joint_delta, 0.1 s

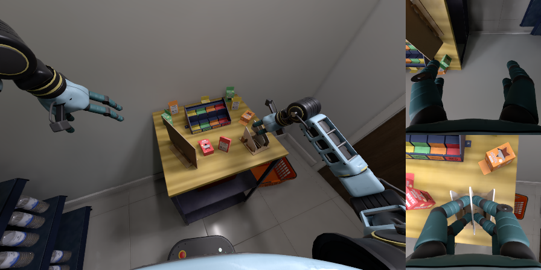R joints 18 49 -12 108 -126 80 -86, 536 -305 99, 46 19 -86, 33 -94 -3, 0, tips 19 -11 130, 19 4 129, -19 6 130, -19 -8 131. L joints 82 65 -55 120 83 -105 -28, 461 270 292, 34 3 -94, -20 98 -4, 112, tips 19 66 131, 19 -66 131, -19 -66 131, -19 66 131. Torso joints 728. Base. Camera 130 -8 574, 64 -7 -77, -10 -99 0

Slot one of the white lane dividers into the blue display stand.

R566502493520522565530500t500503499i500494497m500491496r500511496 Li500500500m500500500
